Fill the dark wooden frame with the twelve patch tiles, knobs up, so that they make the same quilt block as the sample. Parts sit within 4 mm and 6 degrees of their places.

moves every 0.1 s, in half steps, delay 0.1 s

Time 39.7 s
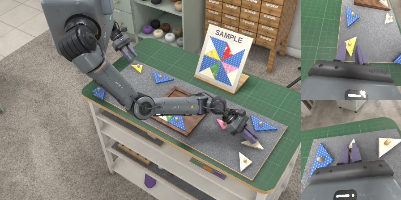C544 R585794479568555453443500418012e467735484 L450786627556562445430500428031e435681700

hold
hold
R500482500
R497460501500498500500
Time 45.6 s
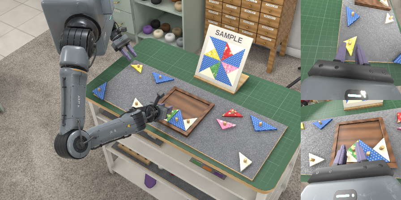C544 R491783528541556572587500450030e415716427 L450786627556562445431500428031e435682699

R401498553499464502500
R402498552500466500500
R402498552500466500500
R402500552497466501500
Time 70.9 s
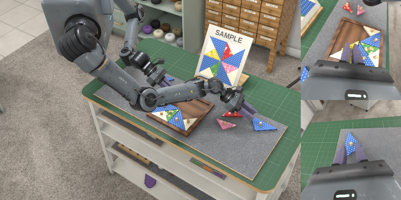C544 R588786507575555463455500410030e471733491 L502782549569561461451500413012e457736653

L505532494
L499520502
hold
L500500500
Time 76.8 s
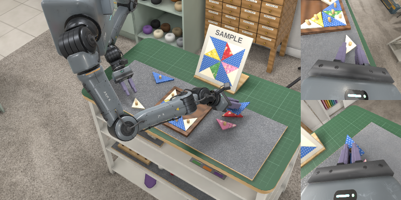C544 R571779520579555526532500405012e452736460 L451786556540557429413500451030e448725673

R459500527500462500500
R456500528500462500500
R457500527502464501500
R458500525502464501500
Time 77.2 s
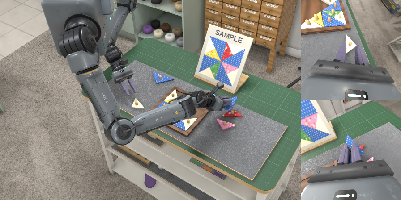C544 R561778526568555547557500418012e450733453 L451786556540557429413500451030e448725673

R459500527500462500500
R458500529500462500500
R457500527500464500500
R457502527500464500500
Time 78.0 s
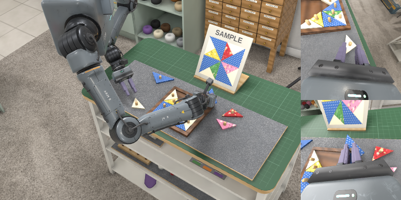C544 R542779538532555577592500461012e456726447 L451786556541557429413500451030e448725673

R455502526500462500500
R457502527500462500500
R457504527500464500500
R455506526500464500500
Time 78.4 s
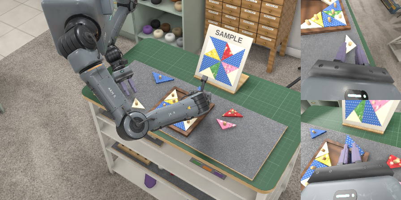C544 R532779544510555583599500488012e463723448 L451786556541557429413500451030e448725673

R455506526500464500500e536492527
R456506524500464500500e539492531
R456508524499462502500e541488534
R456510524499462502500e546482534
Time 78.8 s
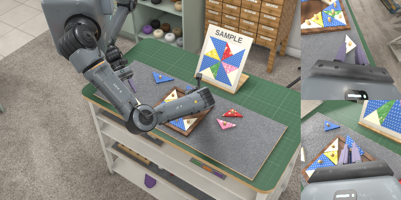C544 R522781550486555582599500516012e470721453 L451786556541557429413500451030e448725673

R461514524500466500500e545476532
R467520520500472500500e540476532
R480528511500484500500e529480522
R492532503500494500500e518488513
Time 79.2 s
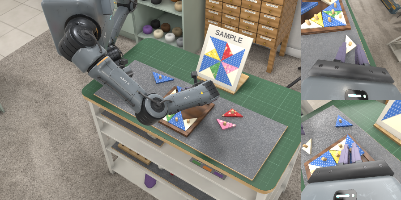C544 R514785554467555577592500539012e480717461 L451786556541557429413500451030e448725673

R499520497e508494506
R501506498
R500500500498500499500
hold
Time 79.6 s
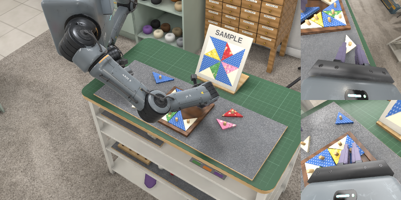C544 R514788554467555576592500540012e482715463 L451786556541557429413500451030e448725673

R500500500
hold
R501502498502506501500
R501506498502510501500e488504483
R499510497
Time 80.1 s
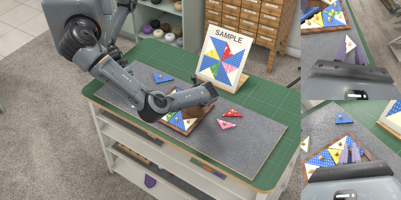C544 R514789554468555577592500539012e482715462 L451786556541557429413500451030e448725673

R500512500
R498510508e504494502
R495506511e504494500
R495504506e503496499
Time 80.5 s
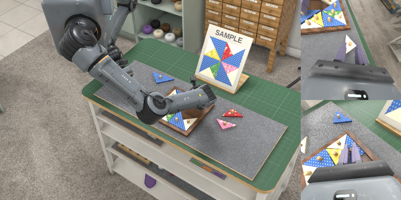C544 R513791555470555578593500536012e481715461 L451786556541557429413500451030e448725673

R497504503e503496499
Re501496498
hold
hold
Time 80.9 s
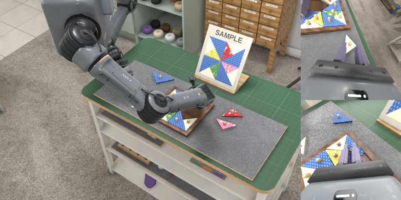C544 R513792555470555578593500536012e482714461 L451786556540557429413500451030e448725673

R500500500500500500512
hold
hold
hold
hold
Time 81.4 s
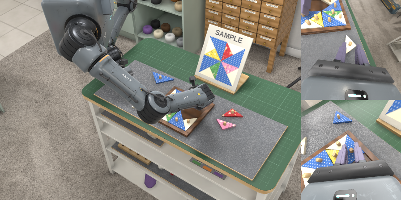C544 R513792555470555578593500536024e482714461 L451786556540557429413500451030e448725673

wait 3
R500482500500500500507e503488488 L508508488500500500496
R501462498500502500500e503476470 L513514475
R506458478500514500500e480482447 L517518468
R506466459500526500500 L517522468
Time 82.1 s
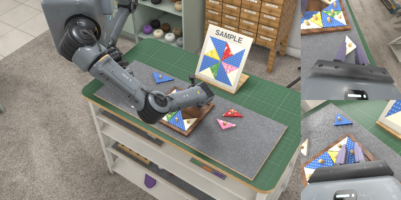C544 R513787556470555578594500535024e482712458 L453788553541557429413500451029e449727671

R505474450498532499500 L512524475
R506476448498534499500 L509522480
R509476447500534500500 L508516488
R510478445500536500500 L505510494500500500474
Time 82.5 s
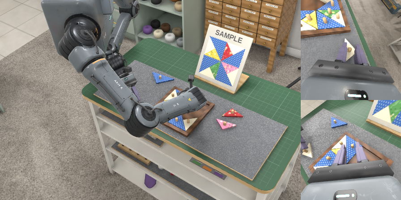C544 R514781545489556582599500513031e470710442 L456792547541557429413500451026e450731665

R510480445500536500500 L501506498
R507482446500536500500
R507484446500536500500
R508484444500536500500
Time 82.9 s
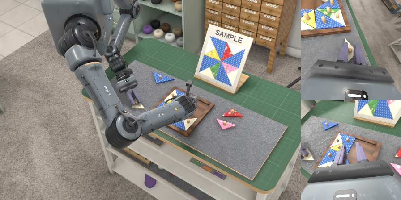C544 R516776533512557582599500486031e456708429 L456794546540557429413500451013e451731664

R510482445498536499500
R510482445497534501500
R508484444499534502500
R509484442500536500500
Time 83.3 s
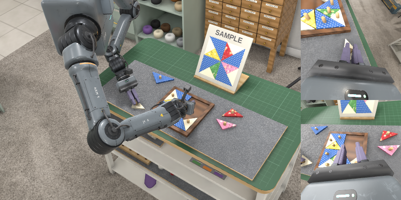C544 R518772521533558575592500460031e444702421 L456794546540557429413500451011e451731664

R509486442500536500500
R508486444500536500500
R508484444498536499500
R506486443497536501500
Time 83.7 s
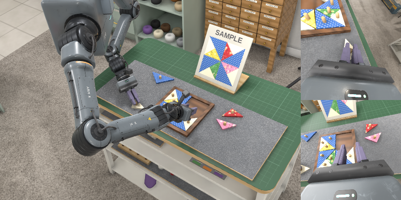C544 R520769508552558563577500436031e435696416 L456794546541557429413500451011e451731664

R508488444499536502500
R508488444500536500500
R509488442500536500500
R508490444499534502500
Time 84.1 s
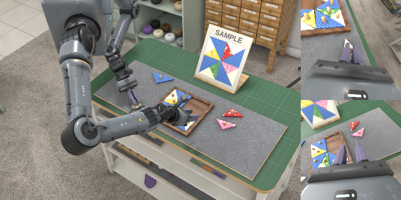C544 R521766495566559546557500418031e429690413 L456794546540557429413500451011e451731664

R506492448499532502500
R505496456500528500500
R504502467498520499500
R503508479497512501500
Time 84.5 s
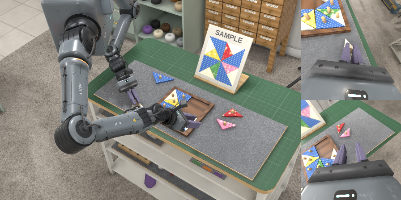C544 R523764484575560529535501406031e426687412 L456794546541557429413500451011e451731664

R502506490500506500500
hold
hold
hold
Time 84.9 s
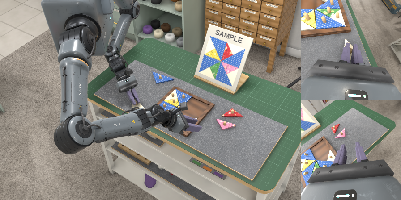C544 R523765481576560524530500405031e426687412 L456794546541557429413500451011e451731664

R500500500
L500496500
L500482500
L503464499e510494507
L515448500500498500500
L531442499500496500500
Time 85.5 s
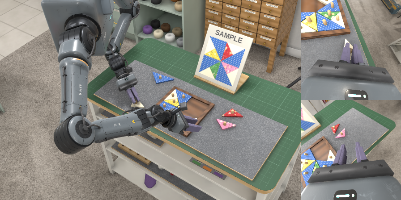C544 R523765481576560524530500405031e426687412 L456790546540557429413500451011e451731665

L560454494500492500500
L585472493500488500500
L598484492500488500500
L600490493500488500500
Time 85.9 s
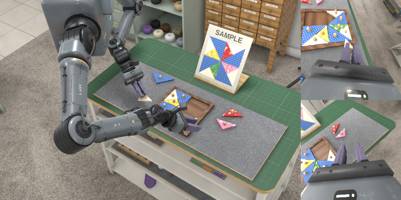C544 R523765481576560524530500405031e426687412 L469780546544557431416500446011e456728666

L600494493500488500500e547486489
L598496492500488500500e546486486
L598498492500486500500e540488485
L598500492500486500500
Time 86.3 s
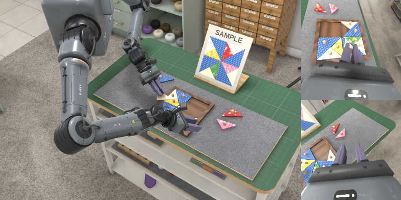C544 R523765481576560524530500405031e426687412 L491779544551557436422500438011e466725664

L598504492500488500500
L597506494500488500500
L597510494500488500500
L593514494500488500500
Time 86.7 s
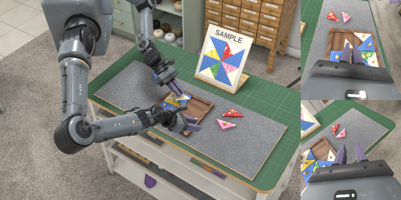C544 R523765481576560524530500405031e426687412 L513779542557557441428500430011e474723660

L578524494500490500500
L561532497500492500500
L532534497500494500500
L509530500
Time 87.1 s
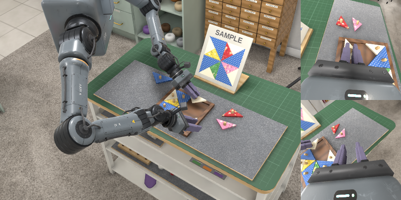C544 R523765481576560524530500405031e426687412 L531785541562557446434500425011e478724654

L499518502
hold
L500500500
hold
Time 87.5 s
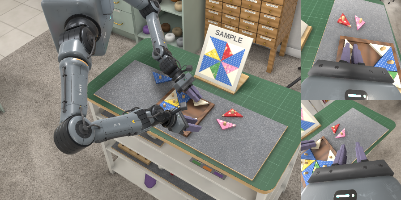C544 R523765481576560524530500405031e426687412 L532789541562557446435500424011e478725652

hold
L499504502
L499508502500498500500
L500512500
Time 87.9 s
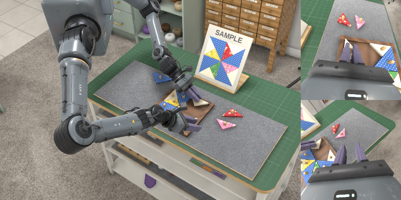C544 R523765481576560524530500405031e426687412 L532789541562557447435500424011e478726652

L498512499
L501508503
L504504506
L504504506
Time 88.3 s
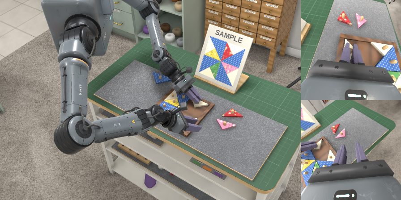C544 R523765481576560524530500405031e426687412 L532791541563557447435500424011e477726651

L501504503
hold
hold
L500502500500500500513
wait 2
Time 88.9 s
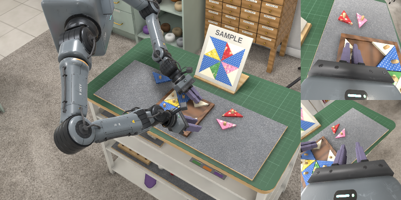C544 R523765481576560524530500405031e426687412 L532792542563557447435500424011e477726651

hold
hold
hold
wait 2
L500482500500500500506
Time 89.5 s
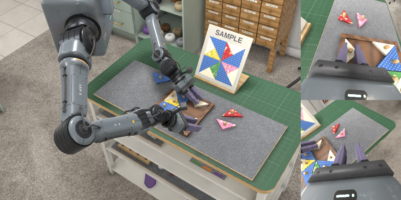C544 R523765481576560524530500405031e426687412 L532792542563557447435500424024e477726651

L503466497
L513462482
L524466463
L536472440
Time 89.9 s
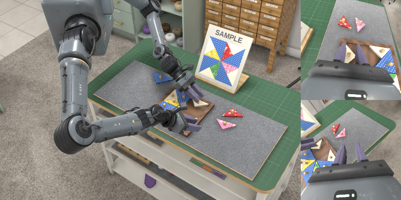C544 R523765481576560524530500405031e426687412 L534786539563557447435500424030e478725652

L545484430499502497500
L548492425
L546500429
L541506435
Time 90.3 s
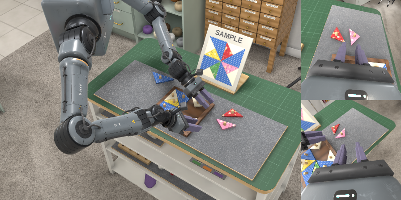C544 R523765481576560524530500405031e426687412 L543783524563556446435500424030e484726639

L533510447498500499500
L520514465
L513516482
L506510492
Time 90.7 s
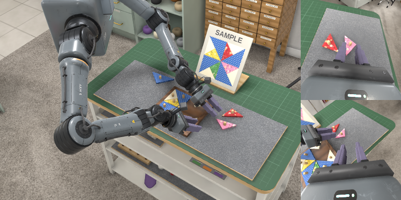C544 R523765481576560524530500405031e426687412 L550785513563555446435500424030e487727626

hold
hold
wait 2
L510508492500500500496
L521516483
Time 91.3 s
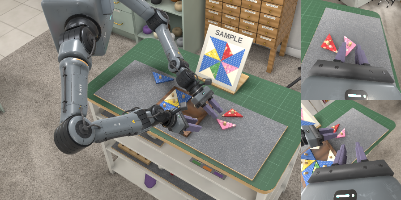C544 R523765481576560524530500405031e426687412 L551786513563555445435500424030e487727624

L524518476
L525520479
L522522481
L516520485
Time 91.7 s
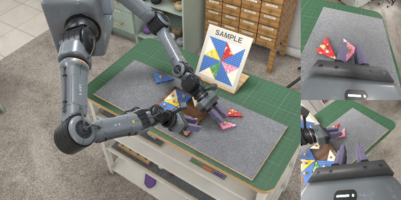C544 R523765481576560524530500405031e426687412 L556791508563555445435500424026e488727616

L509516491
L504512495
L503508499
hold
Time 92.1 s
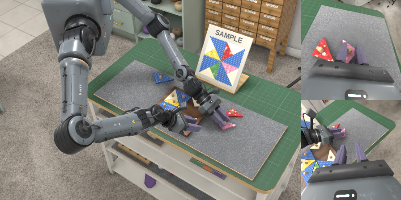C544 R523765481576560524530500405031e426687412 L558794506563555445435500424026e488727611

hold
L498498499500500500474
hold
L500500500
hold
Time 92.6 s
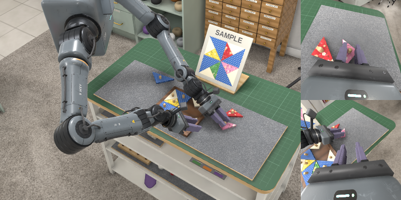C544 R523765481576560524530500405031e426687412 L558794506563555445435500424026e488727611

hold
hold
hold
hold
L500480500
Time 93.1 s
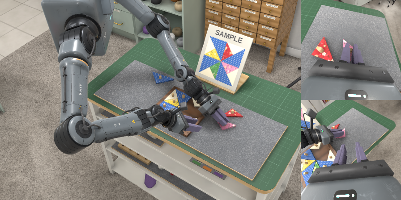C544 R523765481576560524530500405031e426687412 L558794506563555446435500424012e488727611

L497460501
L488444508500502500500
L471436511500504500500
L443450522500508500500
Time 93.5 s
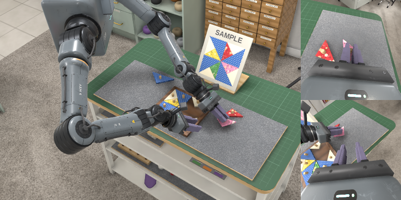C544 R523765481576560524530500405031e426687412 L557786506563555445434500425012e489726616

L418472531500510500500
L404490537500512500500
L404498537500512500500
L405506535500512500500
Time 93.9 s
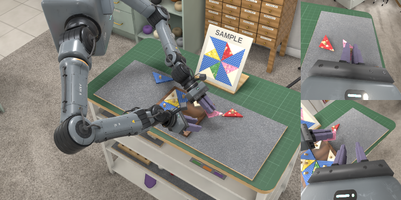C544 R523765481576560524530500405031e426687412 L541778513559555441429500430012e488726631

L407514534500512500500
L420528530500510500500
L439538523500506500500
L466538511
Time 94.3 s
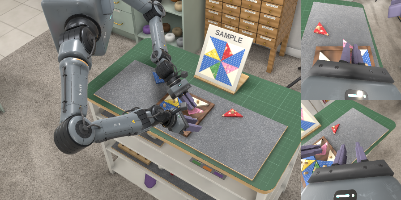C544 R523765481576560524530500405031e426687412 L521782521553556436423500436012e483727642

L489534504
L500520500500502500500
hold
hold
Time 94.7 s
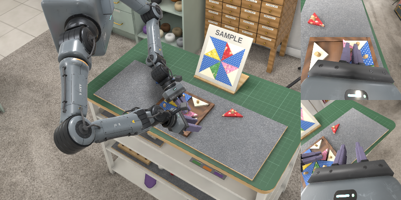C544 R523765481576560524530500405031e426687412 L516788522553556436422500437012e480729642

hold
L500504500
L500508500500498500500
L498512499
